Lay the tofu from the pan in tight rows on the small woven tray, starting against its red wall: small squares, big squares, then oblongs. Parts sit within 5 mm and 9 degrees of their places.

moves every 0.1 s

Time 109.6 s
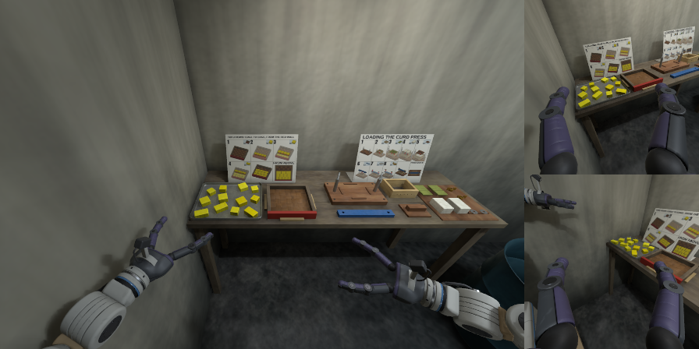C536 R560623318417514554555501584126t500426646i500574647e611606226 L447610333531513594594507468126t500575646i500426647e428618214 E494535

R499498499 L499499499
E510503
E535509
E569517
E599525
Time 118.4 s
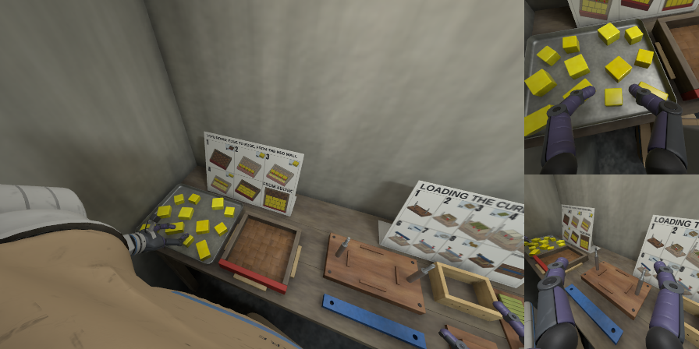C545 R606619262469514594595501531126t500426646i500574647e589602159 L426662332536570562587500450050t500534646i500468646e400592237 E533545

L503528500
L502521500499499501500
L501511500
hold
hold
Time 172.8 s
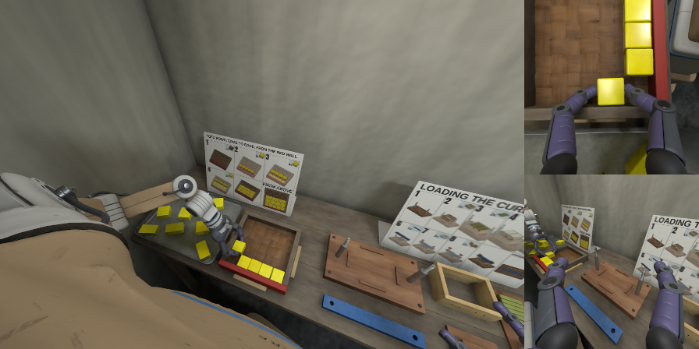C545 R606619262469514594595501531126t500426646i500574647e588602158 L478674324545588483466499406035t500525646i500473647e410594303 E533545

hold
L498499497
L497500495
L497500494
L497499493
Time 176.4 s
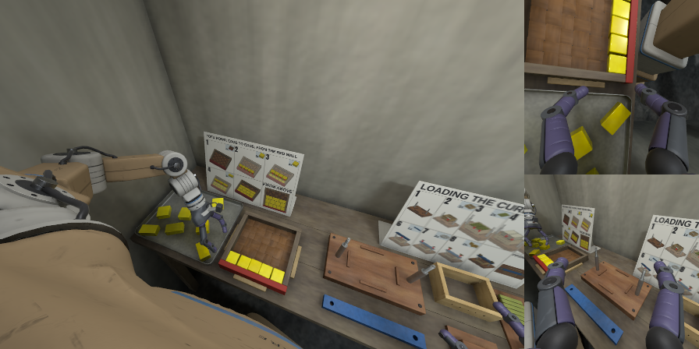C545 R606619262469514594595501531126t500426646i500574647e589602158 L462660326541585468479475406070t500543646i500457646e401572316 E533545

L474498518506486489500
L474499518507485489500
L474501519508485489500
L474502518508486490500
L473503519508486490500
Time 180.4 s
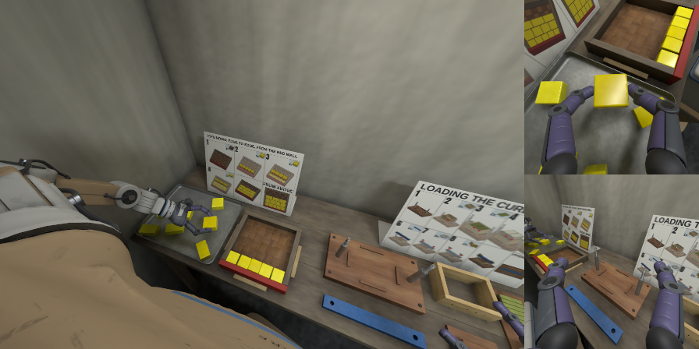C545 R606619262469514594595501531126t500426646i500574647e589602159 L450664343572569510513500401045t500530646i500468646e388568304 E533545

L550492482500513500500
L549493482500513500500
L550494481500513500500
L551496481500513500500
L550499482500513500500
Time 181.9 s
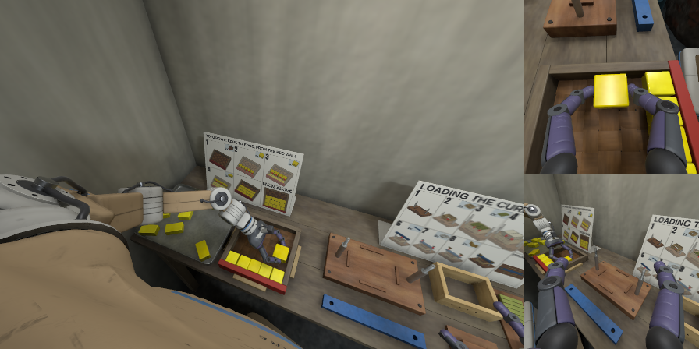C545 R606619262469514594595501531126t500426646i500574647e588602158 L517673319568569475465500406045t500530646i500468646e429595312 E533545

hold
L500500498
hold
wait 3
L498499499
hold
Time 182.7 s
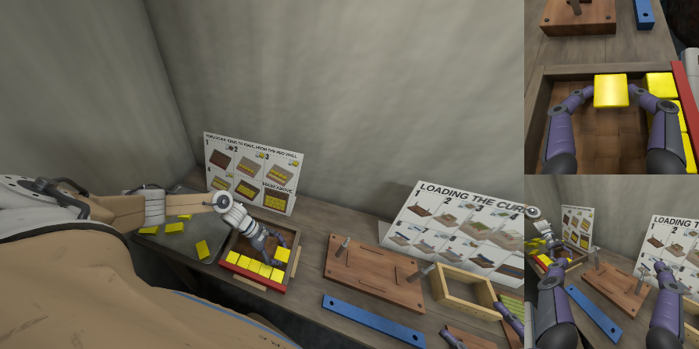C545 R606619262469514594595501531126t500426646i500574647e588602158 L518675318568569475465500406045t500530646i500468646e430596312 E533545

hold
hold
L499498500499500501500t500495499i500507499
L499497500497500502500t500501500i500501500
L500496501492500505500t500502500i500498500
L501494501487500507500t500504500i500496500
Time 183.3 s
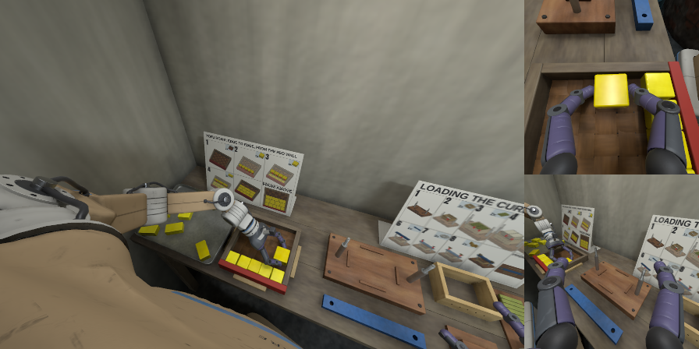C545 R606619262469514594595501531126t500426646i500574647e588602158 L518674318566570471466494406048t500532646i500467647e432595313 E533545

L500492501485500508500i500496500
L500492500486501508500i500498500
L498493497488501507500t500502500
L497494493492500506500t500502500
L495497489496500503500
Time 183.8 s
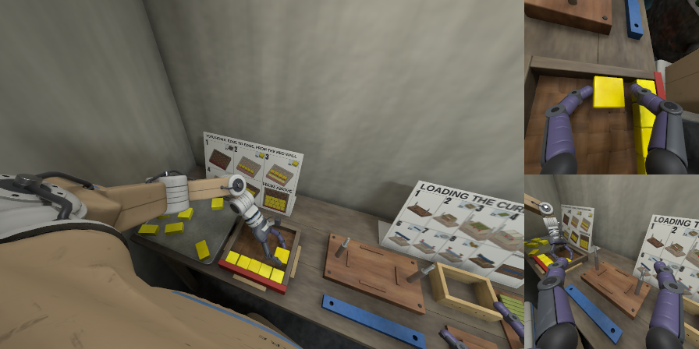C545 R606619261469514594595501531126t500426646i500574647e588602158 L517671316557569455468469411055t500536646i500464647e444591318 E533545

L494498487
L494499489e490501499
L496498491
L497498494
hold
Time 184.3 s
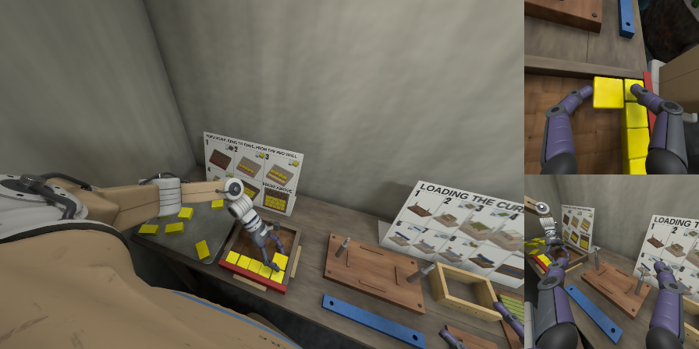C545 R606619262469514594595501531126t500426646i500574647e588602158 L515671312556569454468467411056t500536646i500464647e439592317 E533545

hold
hold
L496491505t500507500i500493500
L491483513500499500500
L480484523501495500500i500494500
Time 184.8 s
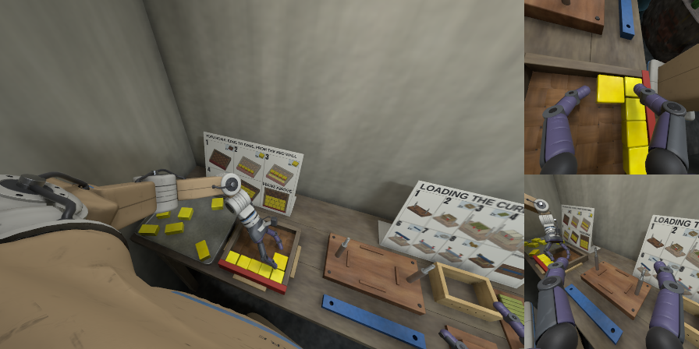C545 R606619262469514594595501531126t500426646i500574647e588602158 L513667315557569455469468411067t500542646i500458647e437590319 E533545

L470490528501489499500
L468494526502485498500i500499500
L474495520503482498500
L479496516503481498500
L481496514503480498500
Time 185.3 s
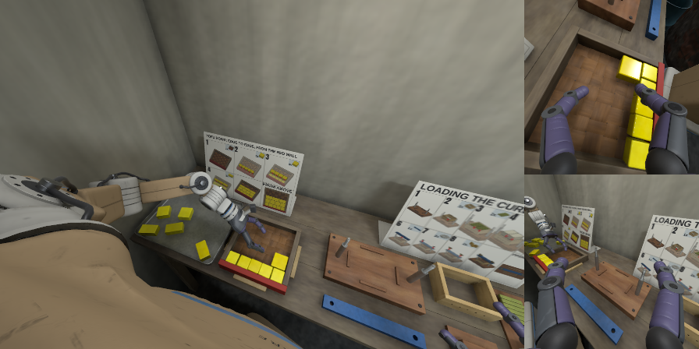C545 R606619261469514594595501531126t500426646i500574647e588602158 L500665328568569477496472404070t500543646i500457647e417589314 E533545

L483496513503481499500
L482496513503481499500
L482497514504480499500
L482497513504480499500
L483497513504480500500e479495484
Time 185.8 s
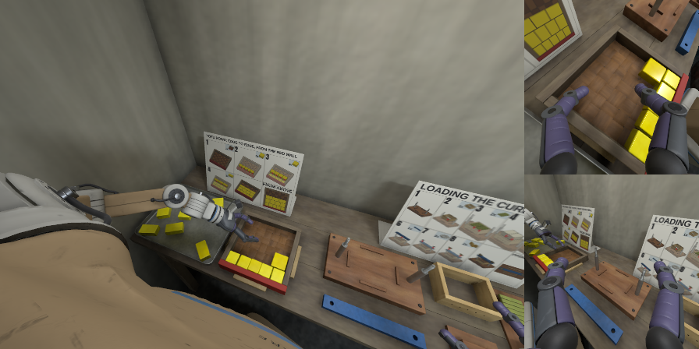C545 R606619262469514594595501531126t500426646i500574647e589602158 L491664336572569506530477407070t500543646i500457647e402588304 E533545

L483497513504481500500
L483498513504480500500
L483498514504480500500
L484499513503481500500
L483500513503481501500
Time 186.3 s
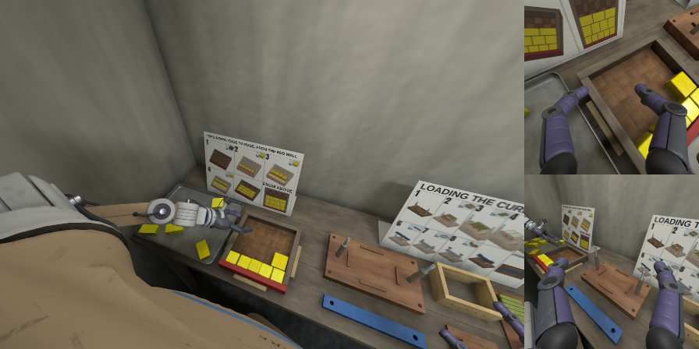C545 R606619262469514594595501531126t500426646i500574647e589602159 L482663344564569534560483422070t500543646i500457647e395586296 E533545

L484500514504480501500
L484500514504480502500
L484500513503481502500
L484501514503480502500
L485501514503481502500
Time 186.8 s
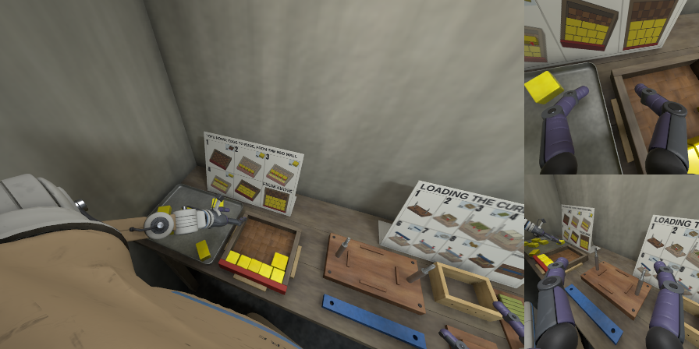C545 R606619262469514594595501531126t500426646i500574647e589602159 L473664353546568557584488447070t500543646i500457647e395591288 E533545

L485501514503480503500
L485501514503480503500
L485502514503480503500e516516491
L485502515503481503500
L484502515502481504500
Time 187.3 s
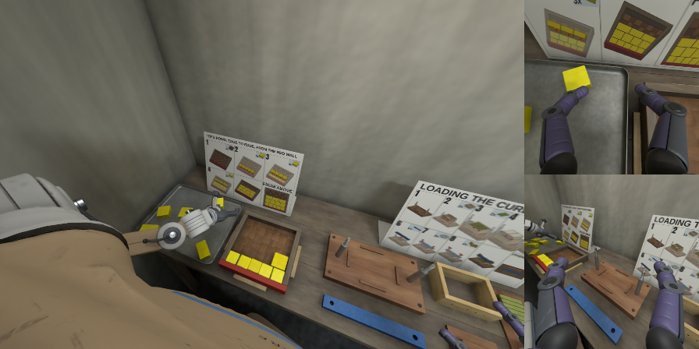C545 R606619262469514594595501531126t500426646i500574647e589602159 L464665361519567572598494479070t500543646i500457647e402599283 E533545

L483502516502481504500
L482501518502481503500
L477503523501482503500
L475505525501486503500
L480510522501491502500e513503511
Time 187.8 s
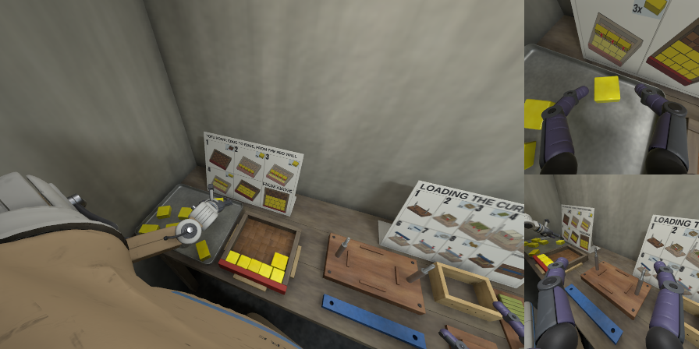C545 R606619262469514594595501531126t500426646i500574647e588602159 L452668373494566575600500508070t500543646i500457647e412605284 E533545

L490513514
L496508507
L498502502
hold
hold
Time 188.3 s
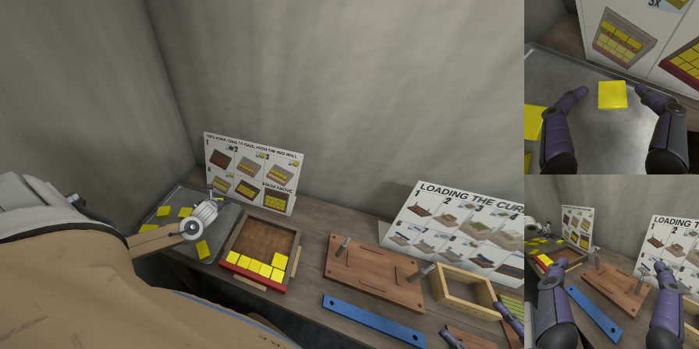C545 R606619262469514594595501531126t500426646i500574647e588602158 L450671375493566575600500510070t500543646i500457647e415605286 E533545

L501507499t500495500i500505500
L501515499500499500500
L501515499t500495500i500505500
L500509499t500495500i500505500
L499504499t500495500i500505500
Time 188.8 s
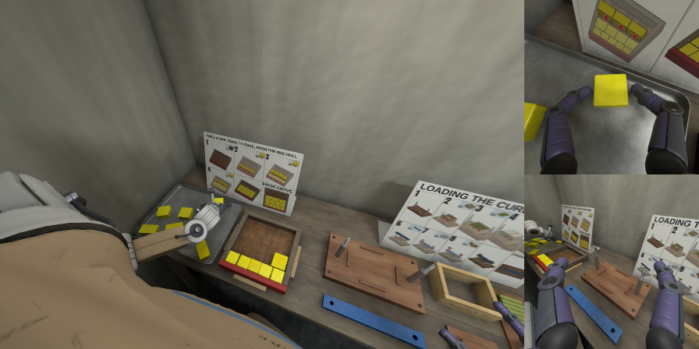C545 R606619262469514594595501531126t500426646i500574647e588602159 L450677375492566575599500511056t500536646i500463647e419607286 E533545

Lt500495500i500505500
Lt500495500i500505500
Lt500495500i500505500
Lt500495500i500505500
Lt500497499i500504499
L500497500t500494499i500510498
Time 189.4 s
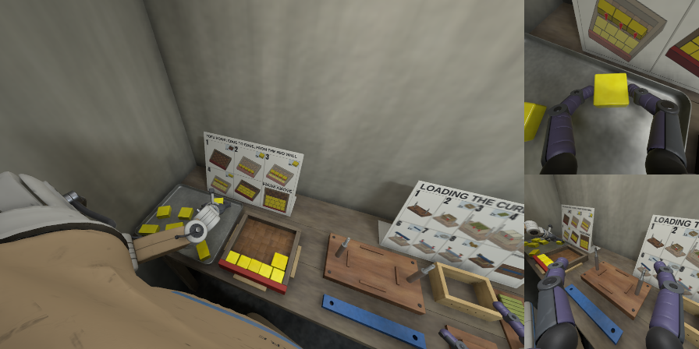C545 R606619262469514594595501531126t500426646i500574647e588602159 L450677375492566575599500511047t500531646i500468647e419607286 E533545

L500487500t500491497i500515496
L501475498500501500500t500491498i500514497
L507469491500505500500t500490498i500514497e479491498
L514469484500510500500e475489497
L517478481501515500500e476489496
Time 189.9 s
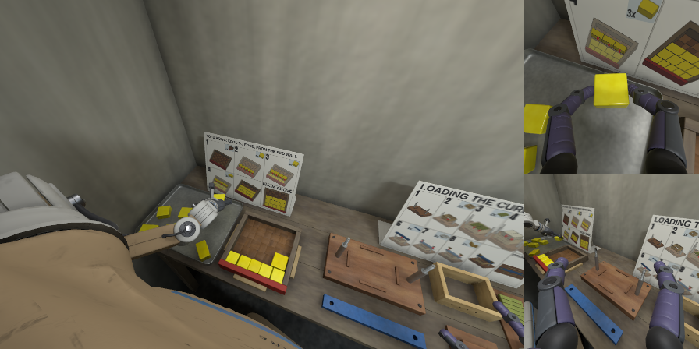C545 R606619262469514594595501531126t500426646i500574647e588602158 L455665371499566575600500501045t500530646i500468646e411604285 E533545

L516489482501518500500e478488497
L515494483500520500500
L513496485500520499500
L513497486500520499500
L512497486500520499500
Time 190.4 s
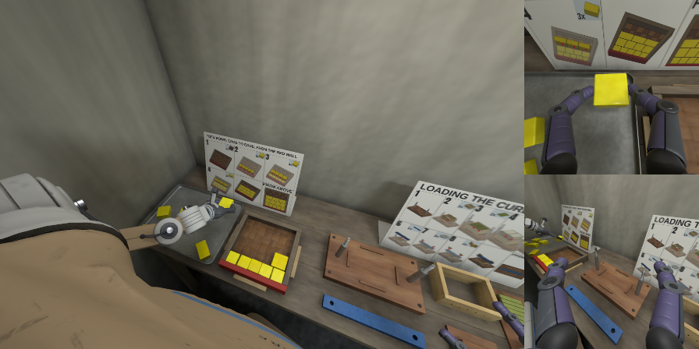C545 R606619262469514594595501531126t500426646i500574647e589602159 L462663364523566572595500470045t500530646i500468646e400597284 E533545

L512497486499520500500
L512497486499520500500
L513497487500520500500
L512497487500520499500
L512497486500521499500e492485516
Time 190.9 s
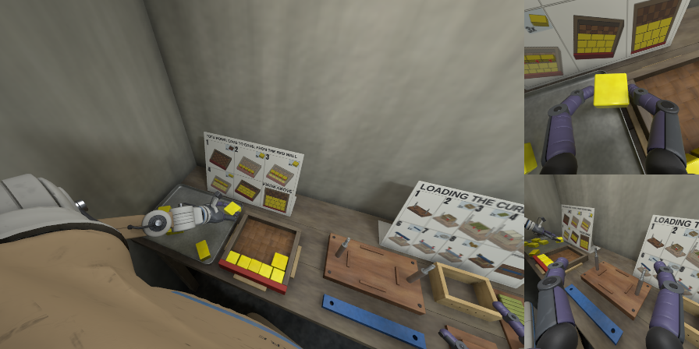C545 R606619262469514594595501531126t500426646i500574647e589602159 L471662356548566558577500436045t500530646i500468646e394590289 E533545

L512497487500520500500
L513496487500520500500
L513497487499520500500
L513498487499520500500
L512499488500520500500
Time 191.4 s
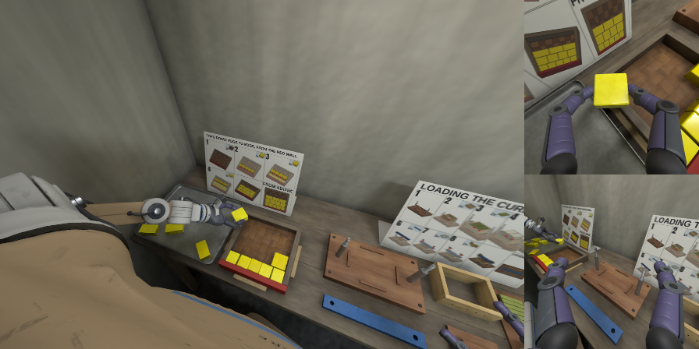C545 R606619262469514594595501531126t500426646i500574647e589602158 L477661349564566539552500414045t500530646i500468646e393584296 E533545

L513499488500520499500
L513499487500520499500
L514499487500520500500
L513500487500520500500
L514500487499520500500
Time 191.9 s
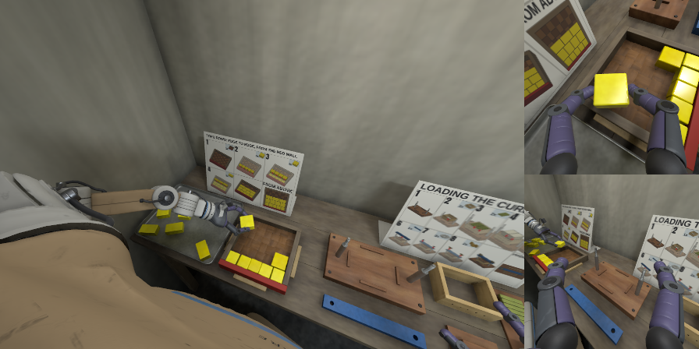C545 R606619262469514594595501531126t500426646i500574647e589602158 L485662343574566514518500402045t500530646i500468646e398584303 E533545

L514500487499519500500
L514499487500520501500
L514500486500520500500
L516500485500520500500
L519502482500519500500
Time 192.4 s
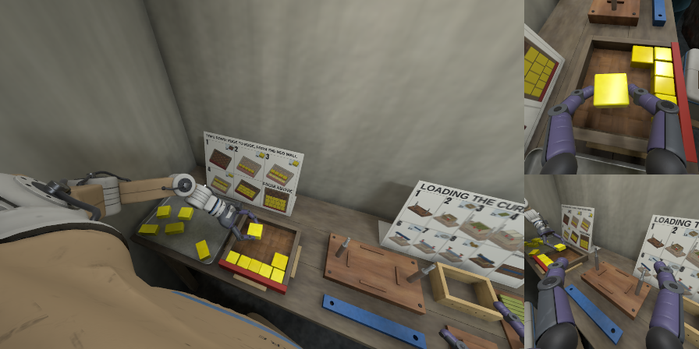C545 R606619262469514594595501531126t500426646i500574647e588602158 L494663334574566484479500402045t500530646i500468646e408585311 E533545

L525506477500516501500
L528512473500512501500
L522520478
L513525488500502500500
L507521492
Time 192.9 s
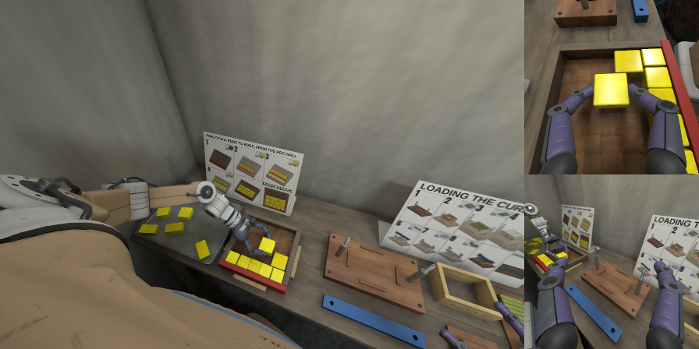C545 R606619262469514594595501531126t500426646i500574647e588602158 L504672324571566473465500406045t500530646i500468646e421591313 E533545

L506512493
L503505495
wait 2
L499499500
hold
Lt500493498i500511498
L499498500499500501500t500498500i500504500
